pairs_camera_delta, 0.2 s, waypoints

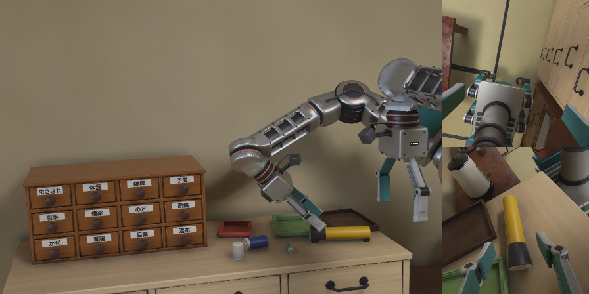R 258 190 1721, 74 64 21, -3 34 -94, 68. L 369 132 1310, 3 98 18, -21 -17 96, 144. Camera 570, -4 -98 -18

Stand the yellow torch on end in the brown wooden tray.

R: position x=+10 y=+8 z=+4 rotation rx=+0.0 ry=+0.0 rz=+0.1 | L: position x=+0 y=+0 z=+0
